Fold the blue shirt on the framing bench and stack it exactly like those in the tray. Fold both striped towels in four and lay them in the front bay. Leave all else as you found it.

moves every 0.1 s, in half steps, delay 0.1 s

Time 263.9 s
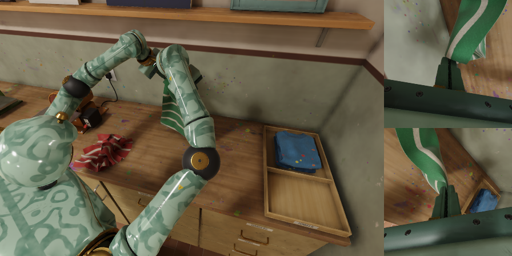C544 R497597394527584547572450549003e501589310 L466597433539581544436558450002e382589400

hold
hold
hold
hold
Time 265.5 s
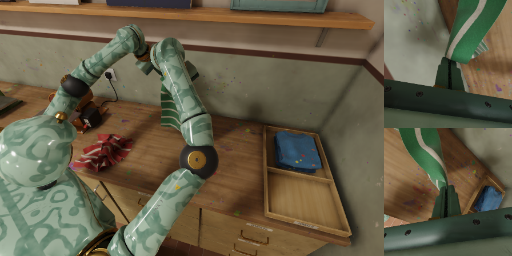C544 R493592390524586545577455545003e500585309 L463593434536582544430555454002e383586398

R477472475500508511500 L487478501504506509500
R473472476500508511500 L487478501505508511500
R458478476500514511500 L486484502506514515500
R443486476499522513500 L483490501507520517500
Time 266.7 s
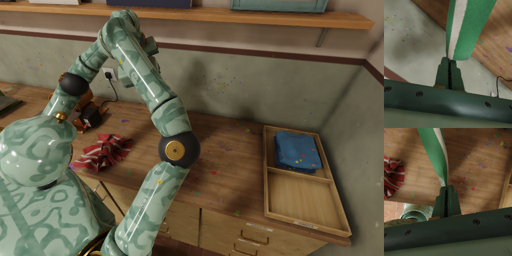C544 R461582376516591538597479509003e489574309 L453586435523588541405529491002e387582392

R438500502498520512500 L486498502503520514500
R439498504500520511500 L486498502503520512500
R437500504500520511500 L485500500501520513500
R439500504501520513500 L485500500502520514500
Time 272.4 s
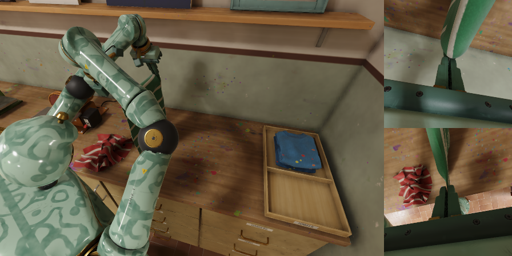C544 R437590373513594533596497471003e478575316 L455593433518592535404507529002e392585392

R545536484497500497500 L544536486499500492500
R545540484496500495500 L544540486499500492500
R543540484494502496500 L543538484499500492500
R543540482494502496500 L543538484499500492500
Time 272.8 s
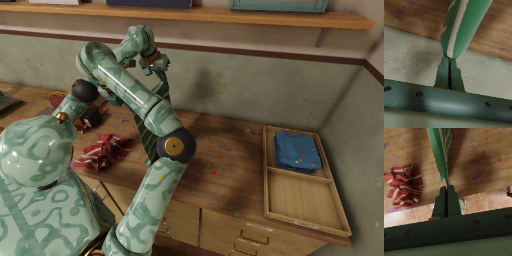C544 R447597370515594531596494471003e488579314 L464600430522591535405512529002e395590393

R544538482497500497500 L543538484499500492500
R545538484497500497500 L542538487500500494500
R545538484496500495500 L542538487500500494500e510518498
R544540482496500495500e522512491 L543538484501500491500e513518499
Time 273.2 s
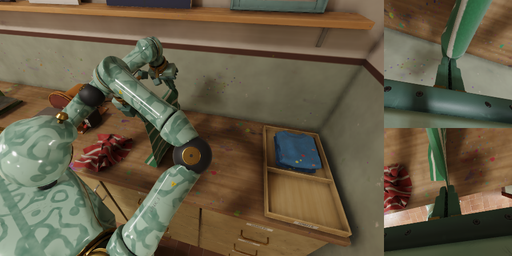C544 R455605367517594529595492471003e497584311 L472607428526590534406517528002e399595394

R544540482496500495500e538524478 L543538484501500491500
R545540484497502497500e535528481 L543538484499500492500
R545540484497502497500 L544540486499500492500
R543540484496500495500 L542540487499500492500
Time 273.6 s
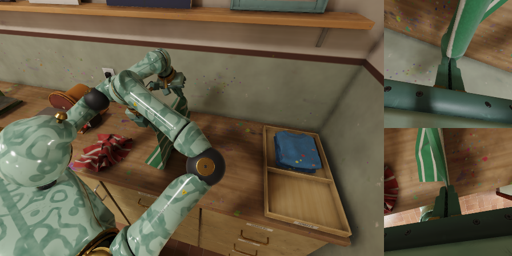C544 R465614364520595526595488471003e505590306 L483617424531589534407522528002e402600393

R541542485 L540540486499500492500
R541542483497500497500 L541540485499500492500
R543544484 L542542487500500494500
R543544484497502497500 L541542485500500494500
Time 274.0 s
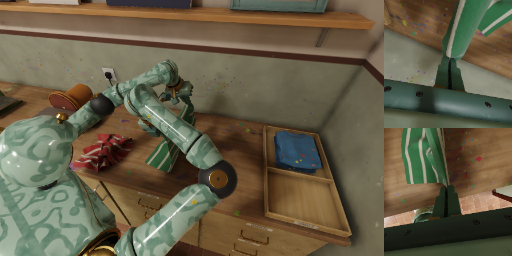C544 R475623361522595524595485472003e512596302 L492625422536587534408527528002e406605392

R543544484497502497500 L540542486499500492500
R541542485497500497500 L540542486499500492500
R541542485497500497500 L542542487499500492500
R541544485498500496500 L542542487500500494500
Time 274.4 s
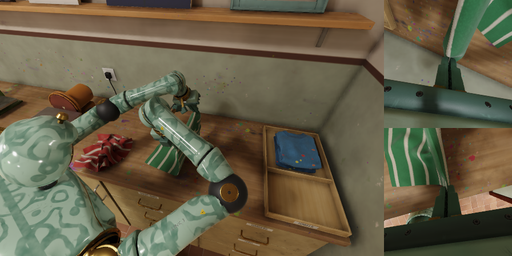C544 R484633358524595521594483471003e518602296 L500635419540586533409532528002e411610389

R541544483498500496500 L542542487500500494500
R541544485497500497500 L541542485499500492500
R540538486 L538538487499498492500
R524524490499502498500 L523524493
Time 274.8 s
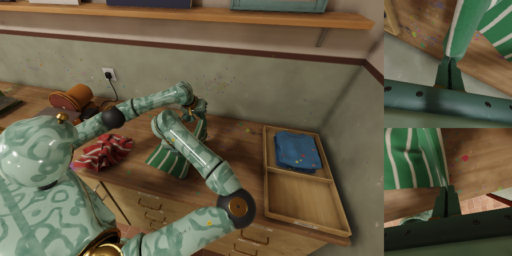C544 R493642355526595520594480472003e522608290 L509644416544584532411536527002e417615383

R508508494
R497500499499500498500
hold
hold
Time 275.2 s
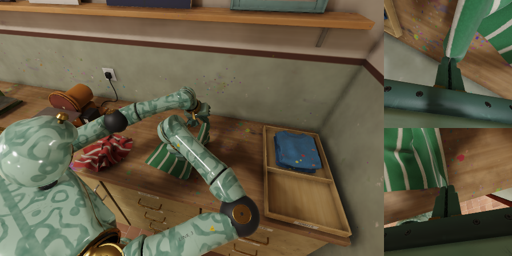C544 R496645354527594519594479471003e524610288 L512647416545583532411538527002e419616380

hold
hold
hold
hold
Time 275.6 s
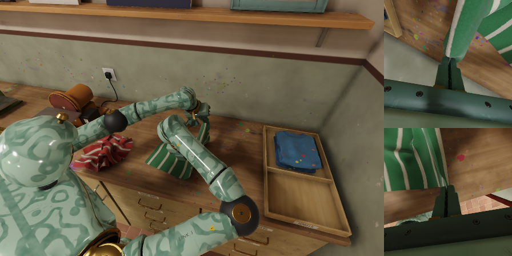C544 R496645354527594519594479472003e524610288 L512647416545583532411538527002e419616380

hold
R499498498
R501500497 L502500499
R507508491 L504506498
R512518482 L505514496498502501500
R515520479 L505518496
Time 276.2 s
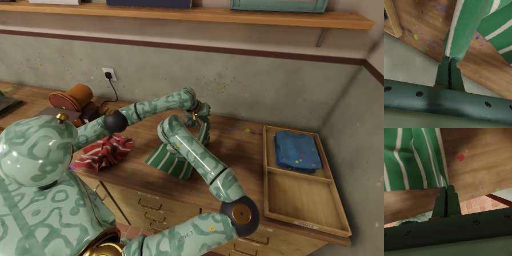C544 R496646354527594519594479472003e524610287 L513648416545583532411537527002e420616379

R513518479 L506514498
L502506499
hold
hold
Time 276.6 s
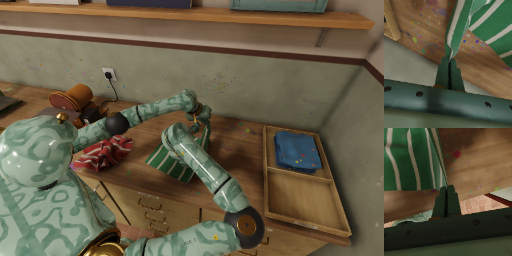C544 R499650350527594519594479472003e526613283 L514651415545584531411537527002e421617377

hold
hold
hold
L499500503
hold
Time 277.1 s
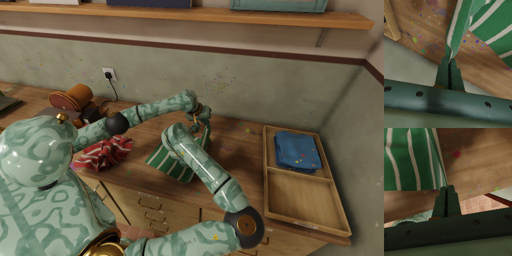C544 R499650350527594519594479472003e526613283 L514651415545584531411537527002e421617378

hold
hold
L500498500
hold
hold
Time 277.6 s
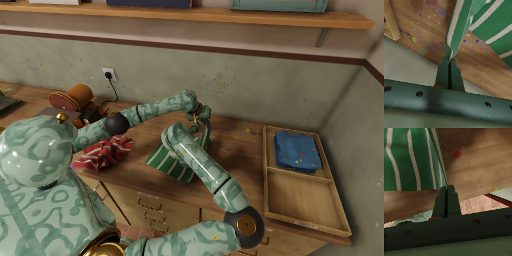C544 R499650350527594519594479472003e526613283 L514651415545584531411537527002e421617377

B501499500
B503492500
B507480500
L504500498500500500500 B512468500
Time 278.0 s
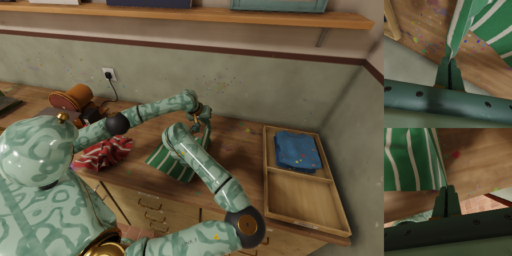C544 R500650350527594519594479472003e527613282 L515651415545584531411538527002e422617377

B516459499
B517456499
B516457500
B514463500
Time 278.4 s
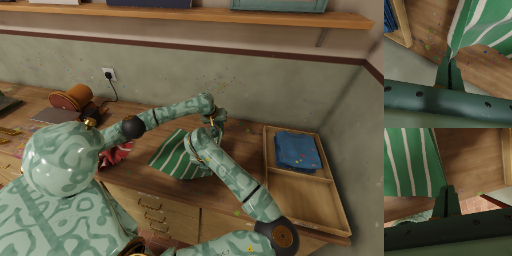C544 R516650345527594519594479471003e543613277 L531651410545584531411537527002e438617372

B510473500
B506485500
hold
hold
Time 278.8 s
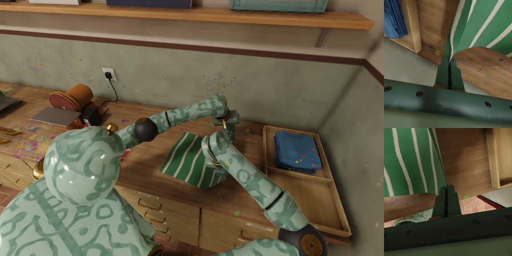C544 R529650341527595519594479471003e555613274 L544651407544584531411537527002e450617368

hold
hold
hold
hold
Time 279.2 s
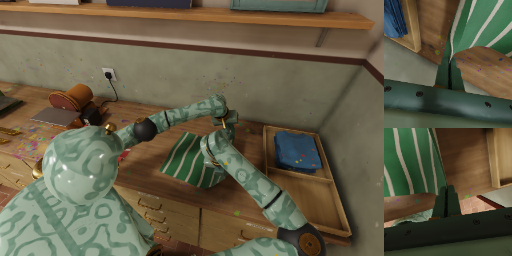C544 R528650341527594519594479471003e555613274 L543651407545584531411537527002e450617369

hold
hold
R496498500 L498498501
R479494507500502500500 L485496506500502500500
R459490515 L470494512501504502500
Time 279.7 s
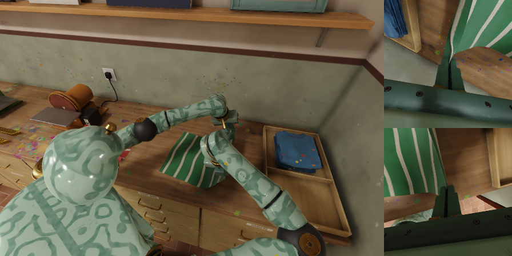C544 R528650341527594519594479471003e555613274 L543651407545584531411537527002e450617369

R448488521500504500500 L459494517499504503500
R446488520502504499500 L459492515499504503500
R447488519 L460492514499504503500
R449488519502502499500 L462492513499504503500
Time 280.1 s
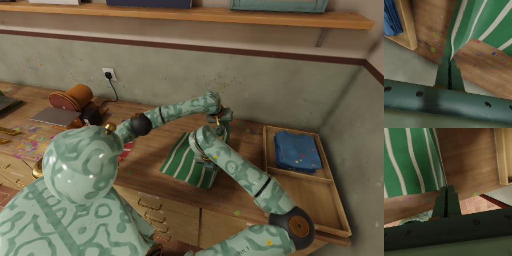C544 R520648345527594518593479469003e551610283 L537650409544585530411536529002e443619379

R447488519500504500500 L463494515499504503500
R447490519500504500500 L461494516499504503500
R444498521501502497500 L457502516499504503500
R443510524501502497500e464488549 L453510517498504501500
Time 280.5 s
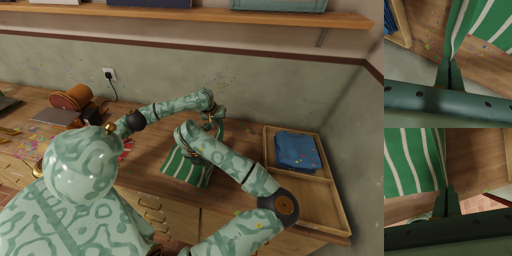C544 R508646349528594518592479467003e546607292 L529649413543586528412535531002e436620386

R441516524501504497500e460490551 L452514520498506501500
R439516525501504497500 L450514521496506502500
R439516525501502497500 L451516518496504502500
R440518523500502496500 L451516518496504502500
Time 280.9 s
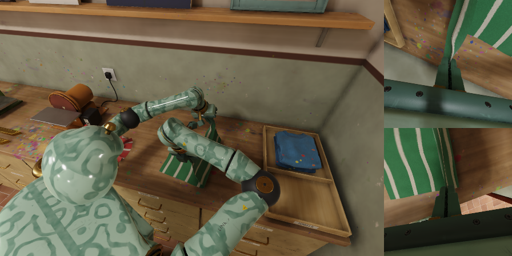C544 R496648355531593518591477465003e538605303 L519651417544586525412534534002e426624394

R447526519500502496500 L457522518496504502500
R453534517498502496500e461506538 L463528515496504502500
R459540517498502496500e462504533 L467536514496504502500
R459540517498502496500e462512533 L467536514496504502500
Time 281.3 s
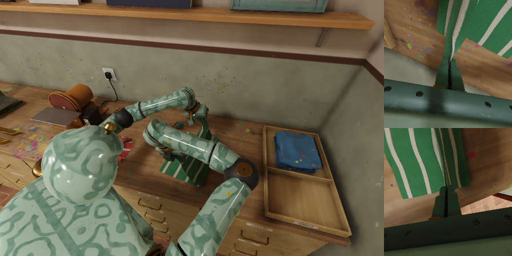C544 R486653359534592518590474464003e528606313 L511655420543587522413534535002e417628399

R459540515498500496500 L467534514494504502500
R459542515498500496500 L469534513
R466540512500500496500 L472534511496502502500
R471538510500500496500 L478534509496502502500
